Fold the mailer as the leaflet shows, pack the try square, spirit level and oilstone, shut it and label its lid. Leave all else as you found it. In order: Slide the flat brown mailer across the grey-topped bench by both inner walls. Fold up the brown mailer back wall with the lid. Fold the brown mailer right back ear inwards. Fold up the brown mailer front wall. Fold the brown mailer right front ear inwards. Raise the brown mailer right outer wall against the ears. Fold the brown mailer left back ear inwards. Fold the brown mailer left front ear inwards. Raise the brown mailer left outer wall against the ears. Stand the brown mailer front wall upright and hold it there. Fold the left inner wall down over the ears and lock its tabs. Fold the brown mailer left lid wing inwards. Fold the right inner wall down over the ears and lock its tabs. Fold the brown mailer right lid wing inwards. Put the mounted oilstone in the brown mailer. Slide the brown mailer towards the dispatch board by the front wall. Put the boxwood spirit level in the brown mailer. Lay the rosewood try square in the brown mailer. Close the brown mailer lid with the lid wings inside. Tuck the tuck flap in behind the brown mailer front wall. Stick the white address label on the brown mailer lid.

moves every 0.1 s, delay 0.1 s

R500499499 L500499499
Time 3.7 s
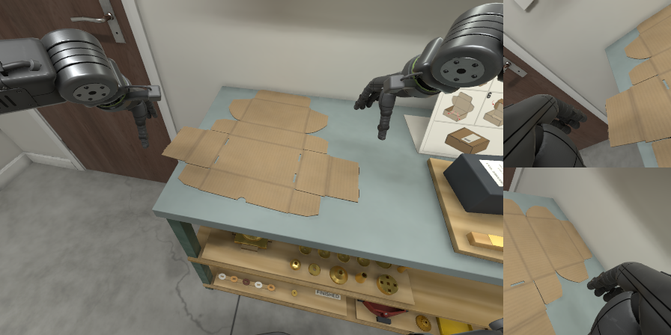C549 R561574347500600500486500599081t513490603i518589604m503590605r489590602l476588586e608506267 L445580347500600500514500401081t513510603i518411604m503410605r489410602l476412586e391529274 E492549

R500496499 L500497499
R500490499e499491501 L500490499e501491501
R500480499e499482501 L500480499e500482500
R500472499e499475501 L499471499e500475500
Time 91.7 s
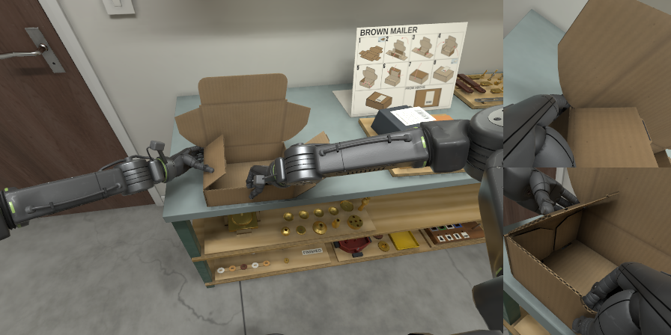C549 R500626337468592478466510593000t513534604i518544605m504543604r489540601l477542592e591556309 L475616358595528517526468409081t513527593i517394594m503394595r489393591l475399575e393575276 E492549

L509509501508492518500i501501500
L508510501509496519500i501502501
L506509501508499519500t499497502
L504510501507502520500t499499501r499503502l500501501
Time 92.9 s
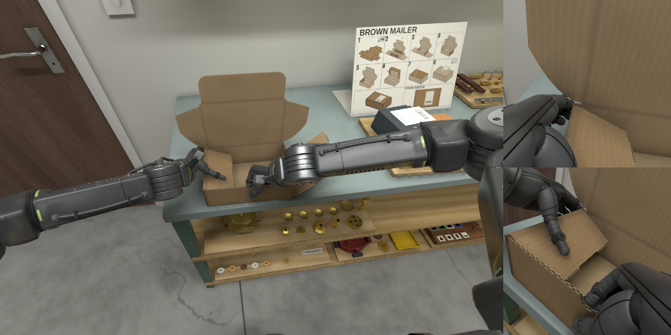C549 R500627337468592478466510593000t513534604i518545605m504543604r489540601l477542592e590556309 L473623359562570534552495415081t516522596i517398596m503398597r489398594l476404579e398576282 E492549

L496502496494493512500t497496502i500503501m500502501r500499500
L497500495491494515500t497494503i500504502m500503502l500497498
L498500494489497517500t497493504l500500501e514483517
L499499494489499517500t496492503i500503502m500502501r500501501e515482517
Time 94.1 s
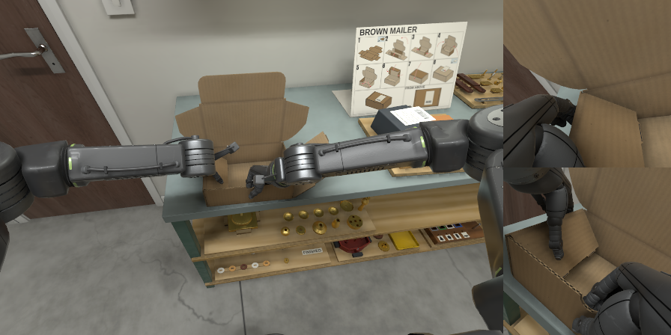C549 R499627337468592478466510593000t513534604i518545605m503543604r491540602l477542592e590556309 L471624353515598511561499420081t518505604i517411603m503407602r489401596l477410584e414558297 E492549

L499501498493500511500t495487501i500506502m500505502r500502501l500503502e523480511
L499500498493499511500t496482502i500510503m500509503l500505503e523484509
L499501498494498509500t497482502i500510504m500508503r500502501l500505503e522486508
L498501498495498507500t497481502i500511504m500509502l500505503
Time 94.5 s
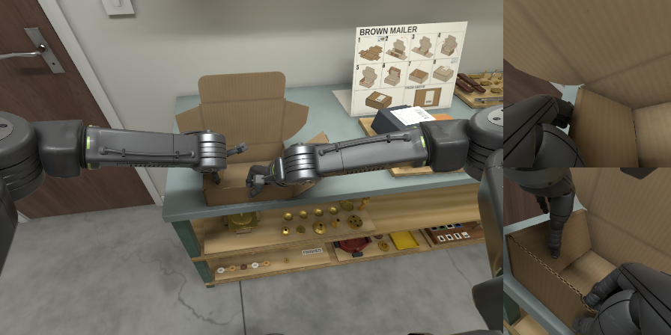C549 R500627337468592478466510593000t513534604i518545605m503543604r490540601l477542592e590556309 L470625352504600503561500421066t517495605i517418605m503415605r490402597l477414586e421551300 E492549

L498501499497499505500t498478498i500515502m500512500r500502501l500505503e513491504
L499502498498499504500t498480497i501517500m500510499l500507503
Lt497480496e510495503
Lt496478495m500503500r500502501l500504502
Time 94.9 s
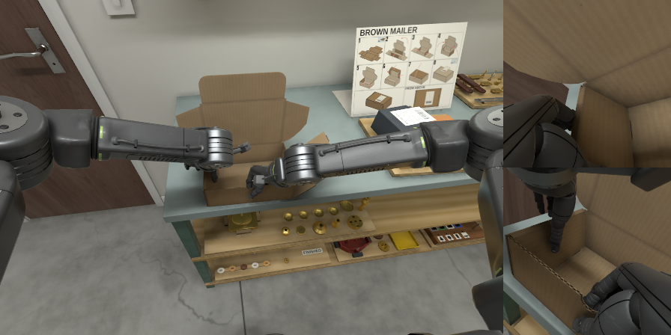C549 R500627337468592478466510593000t513534604i518545605m503543604r490540601l477542592e590556309 L469624352498600499564501423043t518485606i516431607m504428605r490405598l477422590e425548301 E492549

Lt497469488i501518495m500514498l500505501
Lt496474490i501517496m500515498l500510501
Lt493485495i501511498m500509499l500514500
Rt500530482r501497498 Lt490494498i502508499m500500501r500499500
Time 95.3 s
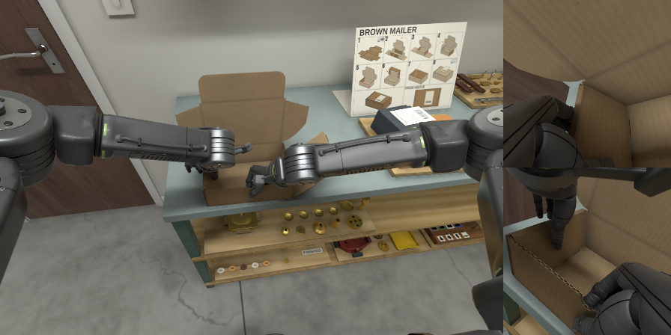C549 R499627337468592478466510593000t513534604i518545605m503543604r490540601l477542592e590556309 L469625352497600499564501423029t521478604i516434605m504441603r490406599l477430592e425548301 E492549

L499501500t494497500i501505500m500498501l500504500
L499502499500500501500t497498500i501502500m500499500l500496500e504498501
L498503499500498501500t492503501i502500500m500501501r500501501l500501500e505496501
Ri498480489r500498499 L498505498501496501500t493489498i501507499m500502500r500507503l500504500e508497502
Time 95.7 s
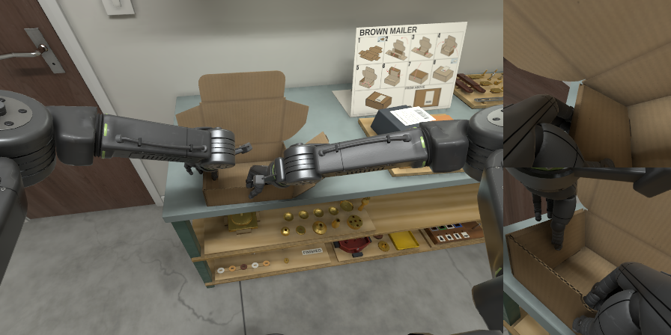C549 R500627337468592478466510593000t513534604i518545605m503543604r491541601l477542592e590556309 L469625352497600499565502424032t521481604i516433605m503440604r490405599l477435592e426547301 E492549

L498505499501494500500t495476492i501514498m500505499r500512503e509496502
L498506499500495497500t497464484i500520495m500508497r500516502e506494501
L497507501500495493500t497466485i500519496r500517501e502494500
L496507501500491492500i500520495m500505499r500517500l500502500e500499500
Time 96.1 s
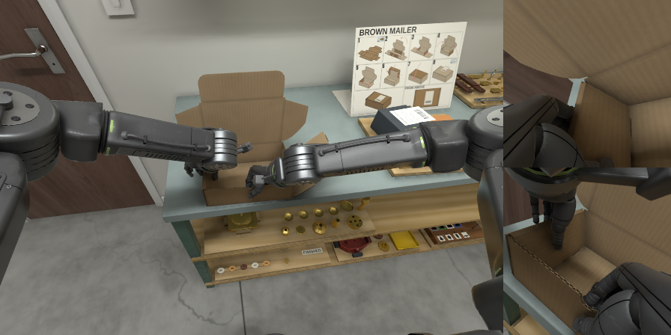C549 R499627337468592478466510593000t513535603i518545605m503544604r490541601l477542592e590556309 L469625352499600500569501428021t522475603i516436605m503446603r490420602l476440592e428545302 E492549

L496506500500484492500t495473488i501520495r500517500e501505501
L496506500499479492500t495473488i501520495r500515500e503504501
L496506500498477492500i501518496e508500502
L496507499498477492500m500501499e508500502
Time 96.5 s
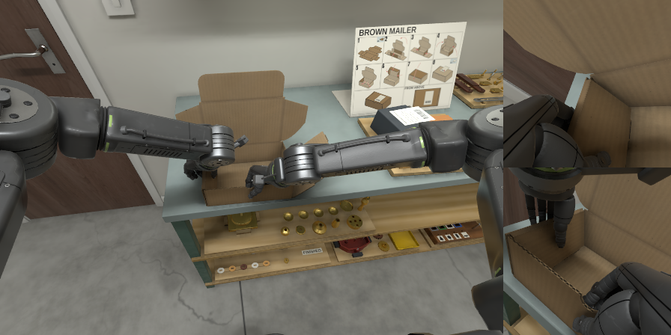C549 R499627337468592478466510594000t513535603i518545605m503544604r490541601l477542592e590556309 L469626352510600501583492444016t520473603i516440604m503449603r490442602l476442592e429544302 E492549

L496506499498477491500t497473487i501515496m500502499
L496506499497476491500
L496506499496477491500e503503501
L496506499497484494500t501472487i500513497e504501501
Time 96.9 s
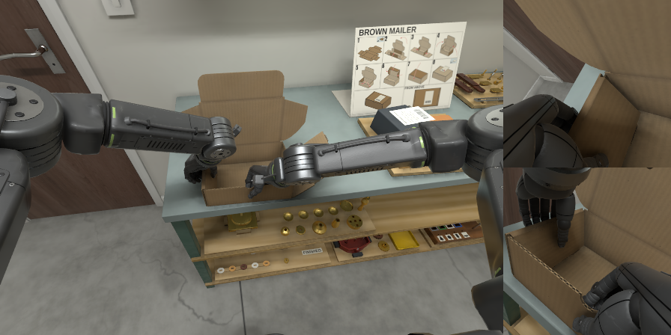C549 R499627337468592478466510594000t513535603i518545605m503544604r490541601l477542592e590556309 L469626352518598502592483466016t517473603i517442604m503448602r490443602l476442592e430545303 E492549

L496505500498491496500i499512497e504499501
L496505499499497496500t503472486i499511497m500504498
Rt499529483m501495498 L496504499500499494500
L496504499501500492500
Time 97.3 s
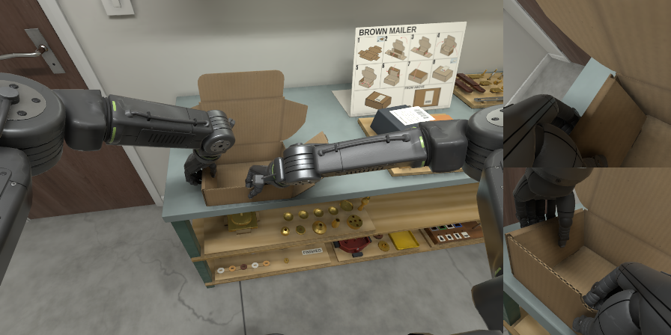C549 R499626337468592478466510594000t513535603i518545605m503544604r490541601l477542592e589556309 L469626352524597502594477476016t517473603i517443604m503447602r490443602l476442592e429543302 E492549

L495503499501500491500t504471486
L495502500501500490500
L495501500500499489500i500510498
L496501500500499492500t504471485i500509498
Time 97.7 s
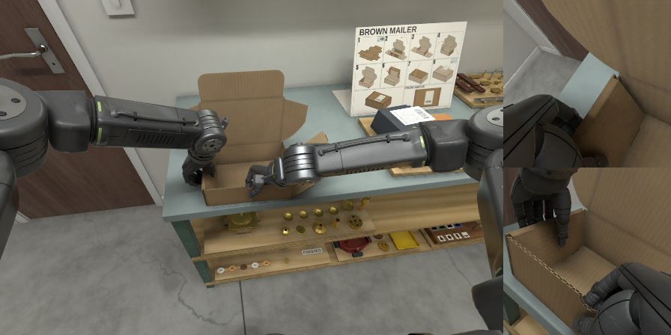C549 R499626337468592478466510594000t513535603i518545605m504544605r490541601l477542592e590556309 L469626352535594504591467475016t517474604i517444604m503447602r490443602l476442592e424544301 E492549

hold
hold
Lt505466483i499513497m501509499r500503500l500502500
Lr500505500l500504500
hold
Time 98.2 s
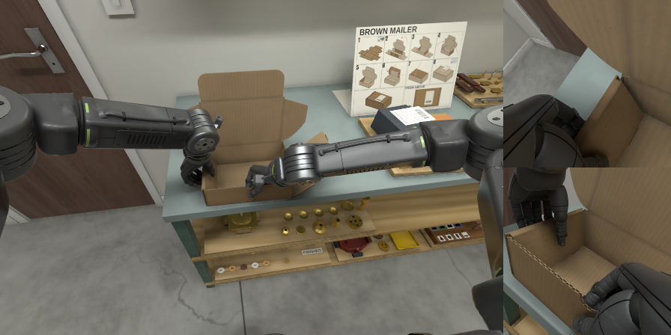C549 R499626337468592478466510594000t513535603i518545605m504544605r490541601l477542592e590556309 L469626352538593504590464476016t518474604i517444604m503448603r490445602l476443592e422544300 E492549

Lt504473489i500509498m500506498r500502500
Lt501490497i500503499m500502499r500498500l500499500
Lt500500499i500499500m500500499r500497500l500497500
L500502500500500503500
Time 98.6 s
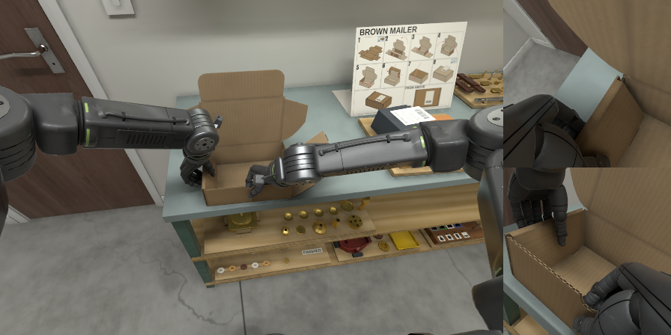C549 R499626337468592478466510594000t513535603i518545605m504544605r490541601l477542592e590556309 L469626352538593504590464476017t518476605i516445604m503449603r490446602l476445592e422544300 E492549

L501503500499500508500t500498499l500499500
L502504500499500513500t495498500i501497501m500495503
L502504500499500514500t496490498i501501500m500497502r500503500l500503500
L501503499499500510500t497481495i501507499m500501501
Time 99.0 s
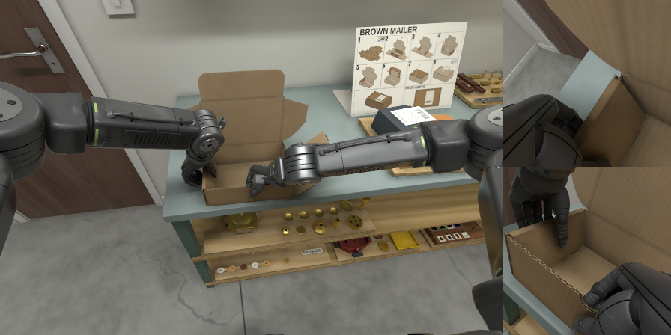C549 R499626337468592478466510594000t513534603i518545605m504543604r490541601l477542592e590556309 L469627352527596503594475476022t516478604i517443605m503445605r490445602l476443592e428544302 E492549

Lt500472490i500512497m500506498
Lt500475491i500511497m500505498
Lt500474490i500513496
Lt501468485i500517494m501505498
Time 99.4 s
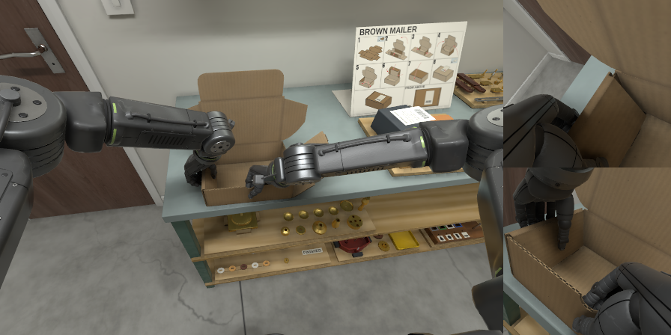C549 R499626337468592478466510594000t513535603i518545605m504544605r490541601l477542592e590556309 L469627352522597502595479476017t517475604i518443605m504448604r490448602l476446592e430544302 E492549

Lt501467484i499518494m501506498
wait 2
L497502500500500497500
L497501499501500494500
L496500499501500492500
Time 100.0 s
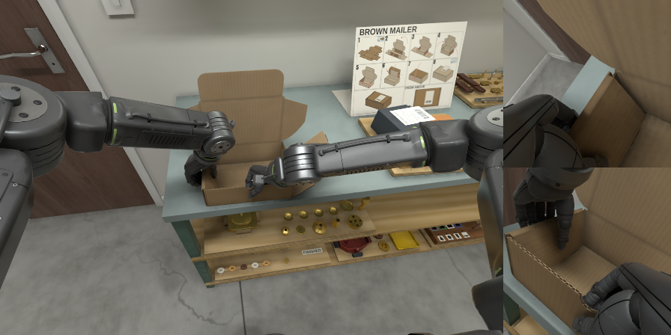C549 R499626337468592478466510594000t513535603i518545605m504544605r490541601l477542592e590556309 L469627352524597502594477476017t517475604i516444605m504447604r490448602l476446592e429544302 E492549

Ri497479488r500499499 L496499499501500491500
L496499499501500490500e485499496
L496498499501500489500
hold
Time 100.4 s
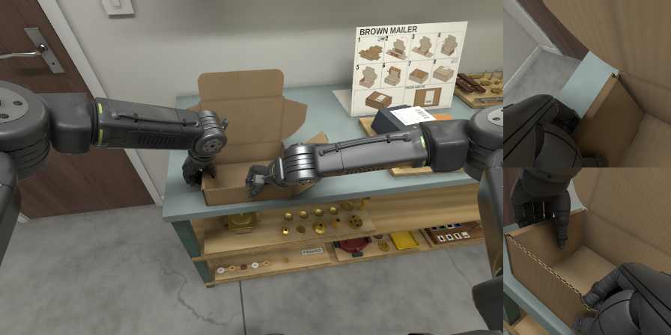C549 R499626337468592478466510594000t513534603i519545605m504544605r490541601l477542592e590556309 L469627352535594503591467476017t517475604i516444605m504447604r490448602l476446592e424544300 E492549

L498498499501500495500
hold
hold
Lt501469483i501520492m500511496r500502500l500502500
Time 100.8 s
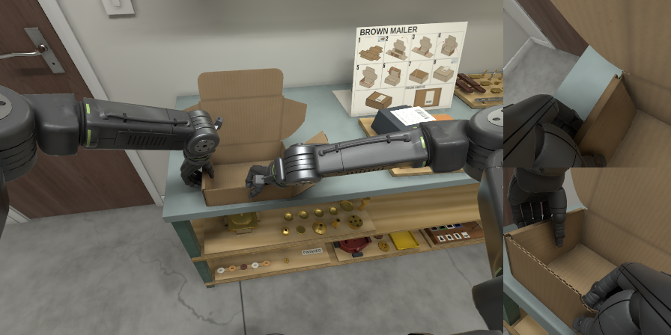C549 R500627337468592478466510594000t513534603i519545605m504544605r490541601l477542592e590556309 L469627352538593504590464476013t515471604i516444605m504447604r490448602l476446592e422544300 E492549

Lt501470484r500503500l500504500
Lt501472486i500520493m500510496
Lt500486495i499509498m500504499r500500499l501500500
L500499500t500501500i499500500m500499500r500498500l500497500
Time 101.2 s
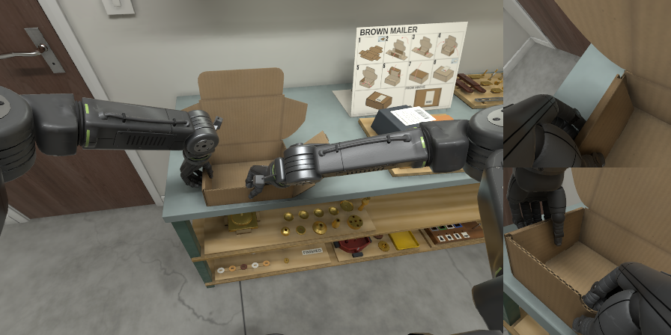C549 R500627337468592478466510594000t513534603i519545605m504544605r490541601l477542592e590556309 L469627352538592504590464476010t515470603i519445605m503449604r490450602l476449592e422544300 E492549

Lt500502500i499499500m501498500r500497500l500496500
Li499499500m501497500r500497501l499497500
Lr500498500l500498500
Lm499500500
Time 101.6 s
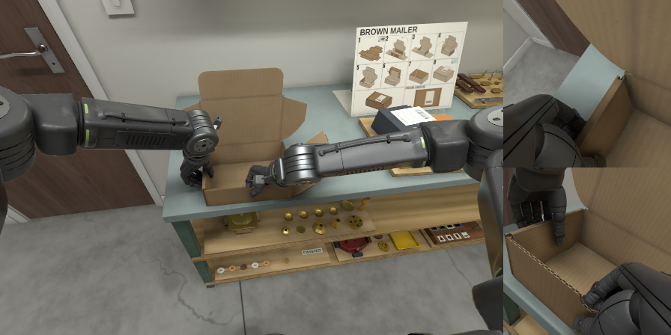C549 R500627337468592478466510594000t513534603i519545605m504544605r490541601l477542592e590556309 L469626352538592504590464475016t515472604i517443605m504446604r490447602l476445592e422544300 E492549

L500500499500500503500m500501500
L501501499499500507500i500500499m500501500
Rm500495497r500499500 L502502500499500512500
L502503500498500514500
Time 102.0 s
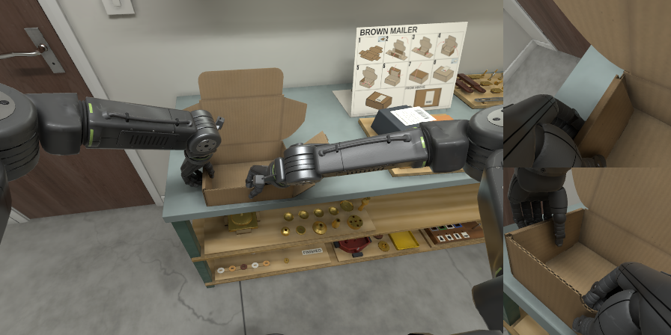C549 R500627337468592478466510594000t513534603i519545605m504543604r490542601l477542592e590556309 L469627352530595503593471476015t515472603i517443604m504447604r490447602l477444592e425544301 E492549

L502503500499500512500
Lt498504501i501500501m500498501r500498500l500498500
Lt498499500m500499501
Lt499493498i500503500m500501500r500501500l500501500
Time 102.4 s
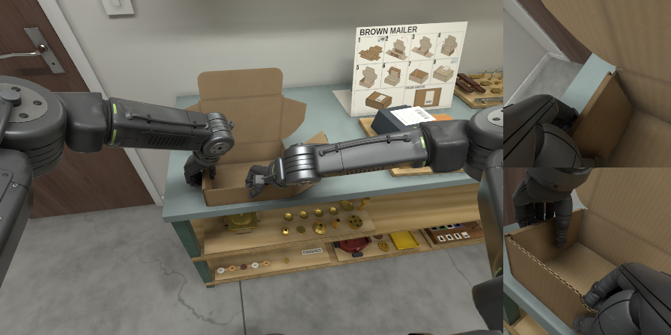C549 R500627337468592478466510594000t513534603i519545605m503543604r490542601l477542592e590556309 L469628352522597502595479476016t513473604i518442605m504446605r490445602l477443592e431544302 E492549

Lt501482494i499509498m500505498r500504500l500504500
Lt503473488i499515495m500509497
Lt503470484i500517493m500509496
Li500518493l500502500
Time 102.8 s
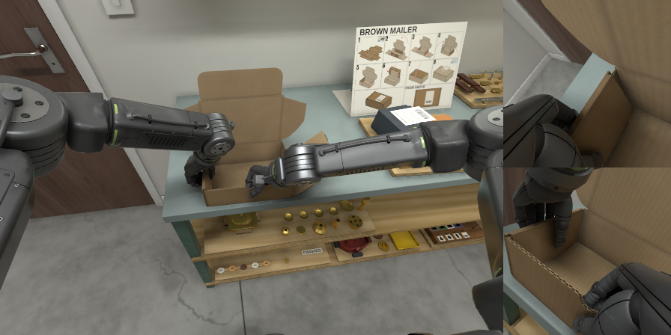C549 R499627337468592478466510594000t513534603i519545605m503544604r490542601l477542592e590556309 L469628352522597502595479476008t514467603i517445605m504449604r490449602l477447592e431544302 E492549

Lm500509497r500502500l500502500
Lt503475487i499518494m500509497
L499498499500500498500t503475486r500502500l500502500
L499498499500500495500t503474485i499519493m501510496r500502500
L498497499501500492500
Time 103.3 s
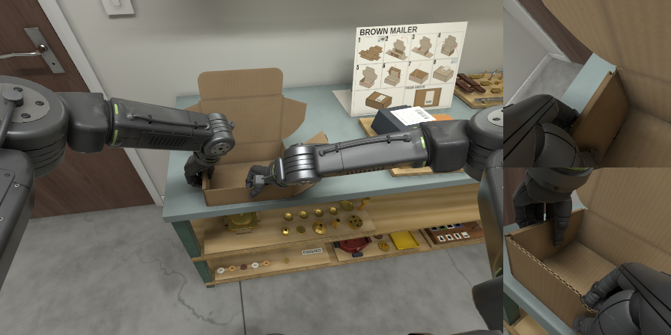C549 R500627337468592478466510594000t513534603i519545605m503543604r490542601l477542592e590556309 L469628352524597502595478476005t514465602i518446605m503450605r490451602l477450592e430544302 E492549

L498496499501500491500t501481491i499515495m501509497l500501500
L498496499501500490500t501479490i499515495r500501500
L498496499501500489500t501475487i499517494m501510496
Ri497479488m500496499 L498498499501500491500t500480491i500513496m500508497
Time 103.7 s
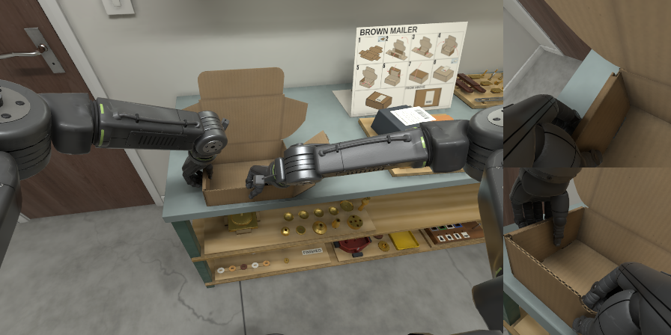C549 R500627337468592478466510594000t513534604i519545605m503543604r490541601l477542592e590556309 L469627352534594503592468476006t514467603i517446605m503450605r490453602l477451592e424544300 E492549

L499498499t501477488i500514495m500509496
Lt501474486i500516494m501511495
Lt502471484i500518493
Lm501512495
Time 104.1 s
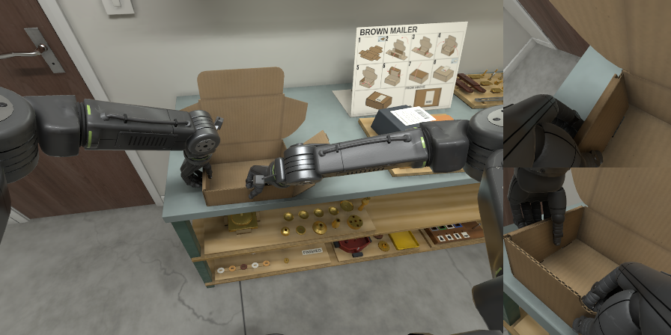C549 R500627337468592478466510594000t513534604i518545605m503543604r490541601l477542592e590556309 L469627352537593504591465476006t514467603i517446605m503449605r490453602l477451592e423545300 E492549

Lt501472484
L500499500500501498500
L500502500500501501500
L501506500499501505500
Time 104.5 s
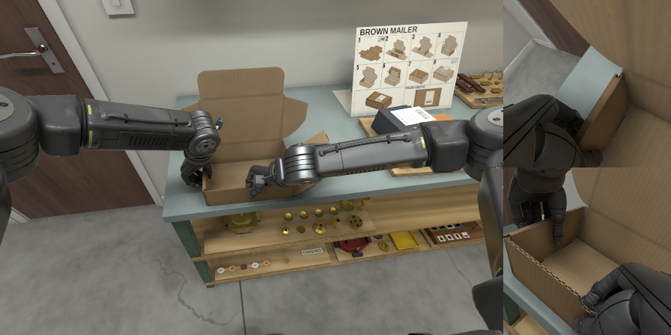C549 R500627337468592478466510594000t513534603i518545605m503543604r490541601l477542592e590556309 L469627352536593504591466476006t515466603i518446605m503450605r490453602l477451592e423545300 E492549

L501510500499501508500
L502513499499500509500e521505506
L502516498499500507500t500473485i499516494m501510496
L501518499499500504500t502474486i499514495m501507497
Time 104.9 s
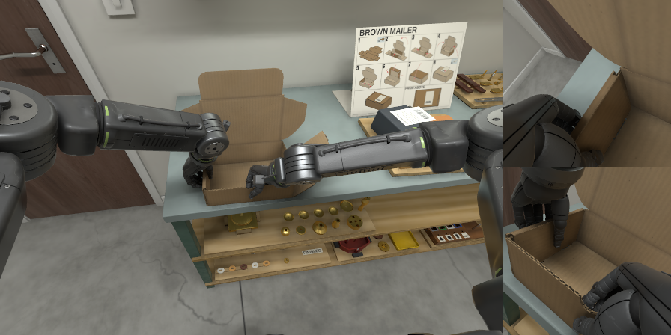C548 R500627337468592479466510594000t513534603i518545605m503544605r490542601l477542592e590556309 L468629353525597504594476476004t515467603i518448604m503452604r490453602l477451592e429545303 E492549

L501521499499501502500t501476488i499513496
L501521499t500478489i499511496m500506498
L501518499t499480490i499510497m500505499
L501516499t499481491i499509498m500504499
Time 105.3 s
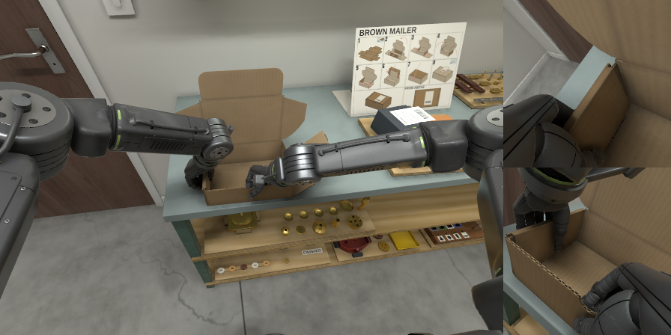C548 R499627338468592479466510594000t513534603i518545605m503544605r490542601l477542592e590556310 L468632353523597504595479476004t517466603i518448604m504452604r490453602l477451592e431547304 E492549

Lt499482492i499508498
hold
Lt498483492
hold
Lt499482492
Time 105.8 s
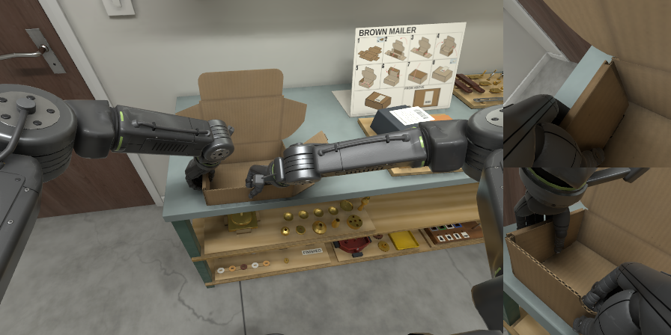C548 R499626338468592479466510594000t513534603i518545605m503544605r490542601l477542592e590556310 L468632353522597503595479476004t517466603i516448604m503451604r490453602l477451592e431547304 E492549

Lt499481491i500510497
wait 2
Lt499491496i500505499m500503499
Rt499529484i498477488m501495498 Lt500501500i500500501m500500501
L500512498i500499500m500499500r500499500l500499500
L500510498t500502501i500499500m500498500r500498500l500498500
